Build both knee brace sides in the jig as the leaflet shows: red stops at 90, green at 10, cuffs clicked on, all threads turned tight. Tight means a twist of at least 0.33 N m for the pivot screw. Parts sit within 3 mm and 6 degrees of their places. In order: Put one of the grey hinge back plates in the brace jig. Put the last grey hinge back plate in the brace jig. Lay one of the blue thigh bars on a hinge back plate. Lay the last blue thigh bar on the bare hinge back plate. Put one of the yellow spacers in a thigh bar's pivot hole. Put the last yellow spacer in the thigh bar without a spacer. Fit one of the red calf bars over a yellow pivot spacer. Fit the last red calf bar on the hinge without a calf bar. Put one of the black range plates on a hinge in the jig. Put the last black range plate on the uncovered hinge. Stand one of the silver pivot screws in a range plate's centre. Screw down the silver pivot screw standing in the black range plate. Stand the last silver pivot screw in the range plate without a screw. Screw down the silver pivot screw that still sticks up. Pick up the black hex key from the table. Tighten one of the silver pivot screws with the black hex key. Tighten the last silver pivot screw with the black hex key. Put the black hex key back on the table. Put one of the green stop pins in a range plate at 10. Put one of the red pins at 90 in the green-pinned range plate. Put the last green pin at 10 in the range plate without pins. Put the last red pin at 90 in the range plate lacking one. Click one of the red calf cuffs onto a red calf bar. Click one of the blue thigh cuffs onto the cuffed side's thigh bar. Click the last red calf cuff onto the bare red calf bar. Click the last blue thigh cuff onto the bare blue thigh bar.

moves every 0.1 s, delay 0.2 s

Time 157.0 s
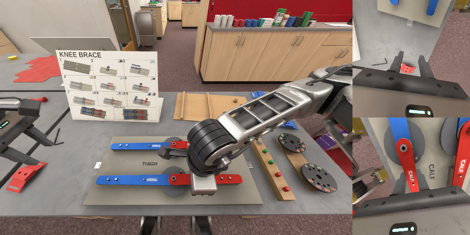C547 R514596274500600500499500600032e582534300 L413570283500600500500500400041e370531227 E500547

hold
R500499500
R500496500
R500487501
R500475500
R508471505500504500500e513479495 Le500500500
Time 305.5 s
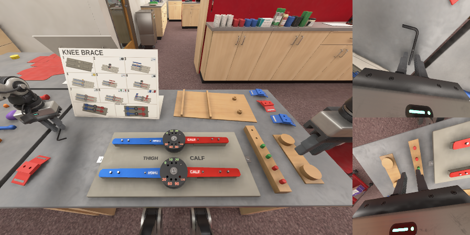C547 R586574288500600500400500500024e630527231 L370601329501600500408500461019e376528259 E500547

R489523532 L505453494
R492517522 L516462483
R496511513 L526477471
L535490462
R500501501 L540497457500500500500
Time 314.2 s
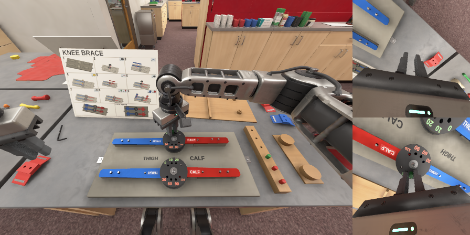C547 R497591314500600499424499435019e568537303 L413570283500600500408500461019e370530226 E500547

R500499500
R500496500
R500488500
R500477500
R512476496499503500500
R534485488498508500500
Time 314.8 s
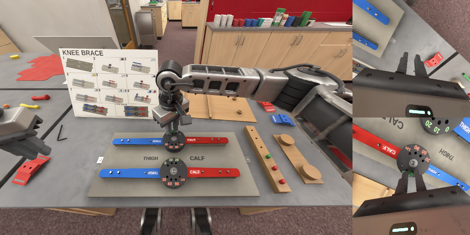C547 R497586314500600499424499435019e568534303 L413570283500600500408500461019e370530226 E500547

R551494481498512500507
R557498478498514499500
R557500478497514499500
R558500478497514499500
R558501477497514499500
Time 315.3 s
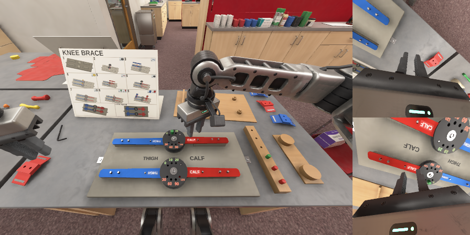C547 R522581305500600496412498453026e593533295 L413570283500600500408501461019e370530226 E500547

R558501477496513499500
R558500478496513498500
R559500478497514498500
R558500477497514498500
R558500478497514498500
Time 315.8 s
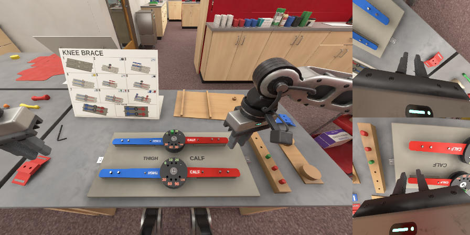C547 R554581292500600490403498477026e619532269 L413570283500600500408501461019e370530226 E500547

R553502480497512498500
R544506483497510498500
R531508488498507498500
R518507494499504499500
R508505497
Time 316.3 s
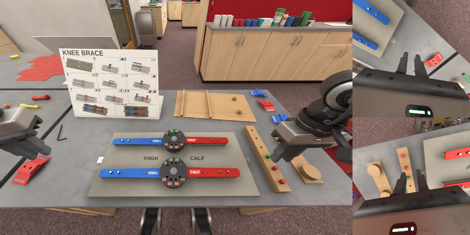C547 R579583283500599486400500498026e630529239 L413570283500600500408500461019e370530226 E500547

R503503499500501499500
hold
R500500500500500500500
hold
hold
hold
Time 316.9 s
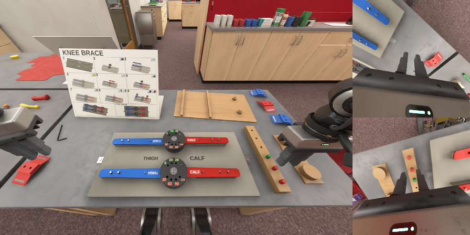C547 R581585282500599486400500500026e630528237 L413570283500600500408500461019e370530226 E500547

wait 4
R500503500
R500507500
R500513500
R500518501
R500521501
R500521500
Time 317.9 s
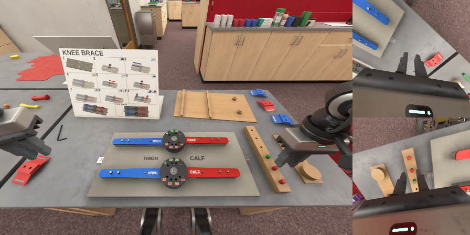C547 R581589282500599486400500500026e630529237 L413570283500600500408500461019e370530226 E500547

R500515500
R500509500
R500504500
hold
hold
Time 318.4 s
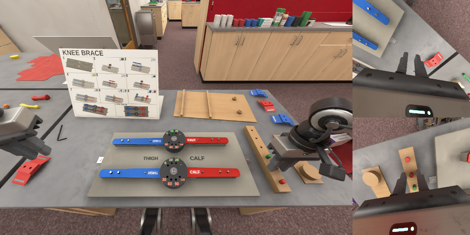C547 R581597282500599486400500500026e630530238 L413570283500600500408500461019e370530226 E500547

R500500500500500500474
hold
hold
hold
hold
hold
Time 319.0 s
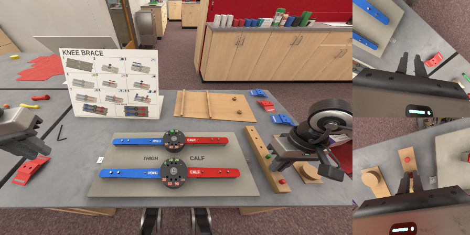C547 R581597282500599486400500500010e630530238 L413570283500600500408500461019e370530226 E500547

R500496500
R500491500
R500479500
R498468501500499501500
R485468504500496501500
R470475507500493500500
R456486511500489499500e488504554 Le499500500
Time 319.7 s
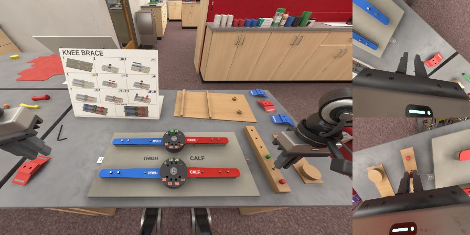C547 R580587283500599486400499499010e630529239 L413570283500600500408500461019e370530226 E500547

R447495513500487500500e480503565
R443499514500486500500e471505568
R442500514500486501500
R441500514500486501500
R441500514501486500500
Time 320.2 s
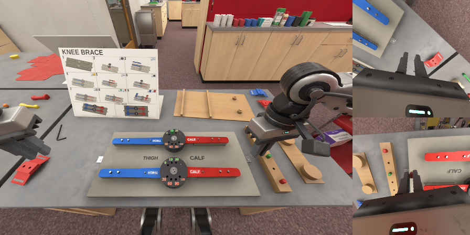C547 R554581289504599487403501476010e617532273 L413570283500600500408500461019e370530226 E500547

R441500514501486500500
R441500514500486501500
R442500514500486501500e442497532
R444501514500486501500
R451504512500488501500
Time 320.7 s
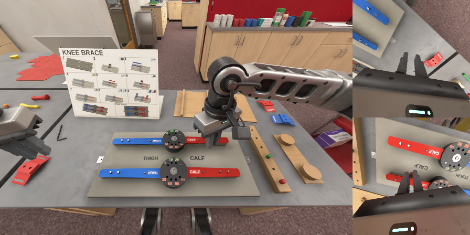C547 R522581296507599488412501452010e586533298 L413570283500600500408500461019e370531226 E500547

R462507510500490501500
R476508507500494500500
R487507504500497500500
R495504502
hold
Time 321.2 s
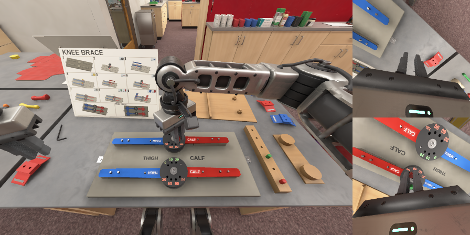C547 R501583301510599489422501437010e567534303 L413570283500600500408500461019e370530226 E500547

hold
R500500500
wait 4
R500502500
R500504500
R500504500
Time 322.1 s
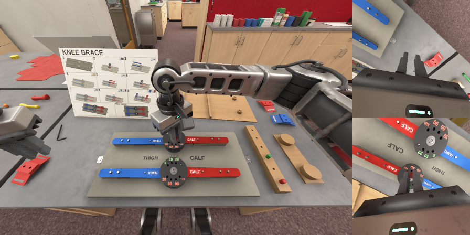C547 R500584302509599489423500437010e567534303 L413570283500600500408500461019e370531226 E500547

R500503499
R500503499
R500503500
hold
R500501500
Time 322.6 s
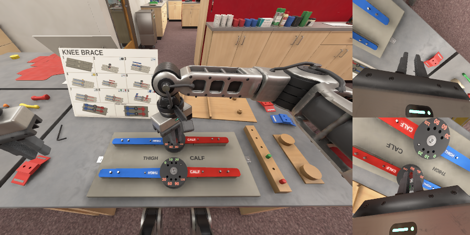C547 R500586301510599489423500437010e567535303 L413570283500600500408500461019e370531226 E500547

hold
hold
R500503500
R500507500
R500509501
R500508501
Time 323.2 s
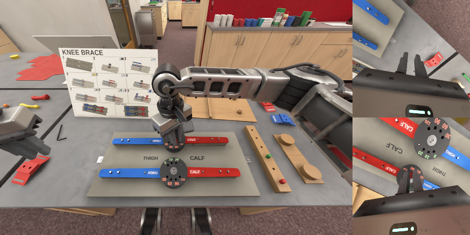C547 R500587301510599489423500437010e567536303 L413570283500600500408500461019e370531226 E500547

R500505500
hold
hold
R500501500500500500510
R500501500500500501509
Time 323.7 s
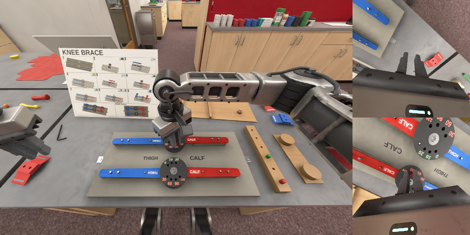C547 R500590302509599489423500437010e567537303 L413570283500600500408500461019e370531226 E500547

hold
hold
R500498500
R500496500
R500488500
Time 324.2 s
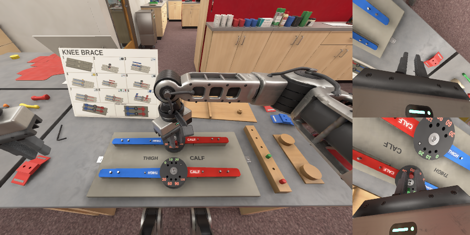C547 R500590302509599489423500437019e568537303 L413570283500600500408500461019e370531226 E500547

R500477500
R514476498501506499500
R539486496503516499500
R558496495504524500507
R564500493504527500500
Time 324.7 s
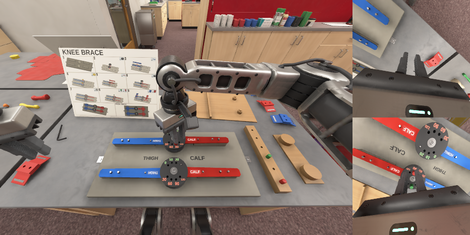C547 R508581301508599490416502446019e576532302 L413570283500600500408501461019e371531226 E500547

R565501492504528500500
R565500493504528500500
R565500493503528500500
R565501493503528500500
R565501493503528500500
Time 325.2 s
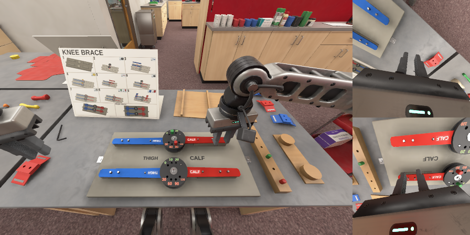C547 R543581297503600495400503495026e611532280 L413570283500600500408500461019e370531226 E500547

R565501493503528501500
R558503494502525501500
R549506495501521500500
R535508496501515500500
R521508498501508500500
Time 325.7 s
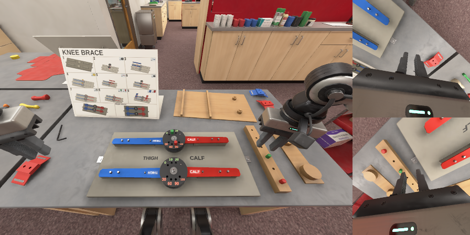C547 R575583294500600499409501542026e629530246 L413570283500600500408500461019e370531226 E500547

R510506499500504500500
hold
hold
hold
hold
hold
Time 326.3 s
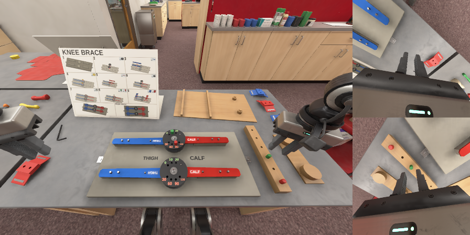C547 R581585293500600500413500549026e630529240 L413570283500600500408500461019e370531226 E500547

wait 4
R500505500
R500512500501500500500
R500521500
R500526499
R500522500
R500515500
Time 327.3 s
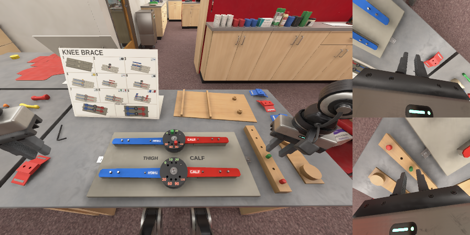C547 R581592293500600500413500549026e630530240 L413570283500600500408500461019e370531226 E500547

R500507500
hold
R500500500
R500500500500500500474
hold
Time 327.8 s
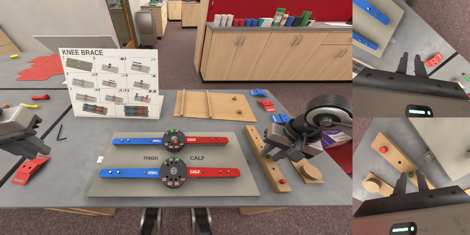C547 R581597293500600501413499549026e630531240 L413570283500600500408500461019e370531226 E500547

hold
hold
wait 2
R500496500
R500491500
R500479500
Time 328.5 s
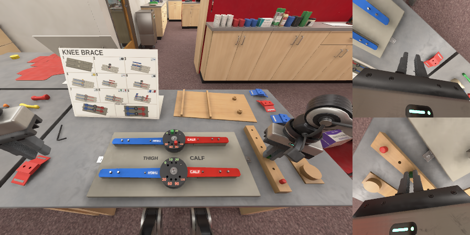C547 R581597293500600500413500549010e630531240 L413570283500600500408500461019e370531226 E500547

R498468499500499500500
R485468498500495500500
R469474497499489500500e496499527
R454485497499484500500e491501543
R444495496500480500500e483504555
